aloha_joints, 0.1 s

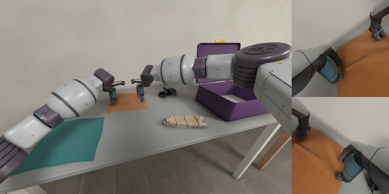R joints -36 145 63 79 75 -48 55, 985 -188 821, 3 1 -100, 100 0 3, 46, tips 21 25 153, 30 89 154, 6 92 154. L joints 111 19 -61 75 39 -80 47, 984 17 819, 3 0 -100, -100 1 -3, 26, tips 22 -39 150, 30 -83 153, 6 -88 153. Torso joints 235. Base. Head -16 28. Camera 278 -25 1209, 85 -24 -47, -28 -96 0
[1.941, 0.333, -1.073, 1.315, 0.685, -1.395, 0.815, 0.22, 0.022, -0.039, 0.150, 0.030, -0.083, 0.153, 0.006, -0.088, 0.153, -0.620, 2.536, 1.097, 1.384, 1.310, -0.839, 0.964, 0.38, 0.021, 0.025, 0.153, 0.030, 0.089, 0.154, 0.006, 0.092, 0.154, 0.235, 0.000, 0.000, 0.000, -0.281, 0.485]

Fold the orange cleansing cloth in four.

[1.940, 0.334, -1.074, 1.314, 0.681, -1.390, 0.815, 0.07, 0.023, -0.051, 0.147, 0.030, -0.074, 0.151, 0.006, -0.080, 0.152, -0.624, 2.536, 1.092, 1.387, 1.294, -0.830, 0.977, 0.34, 0.021, 0.029, 0.153, 0.030, 0.087, 0.154, 0.006, 0.088, 0.154, 0.235, 0.000, 0.000, 0.000, -0.281, 0.485]
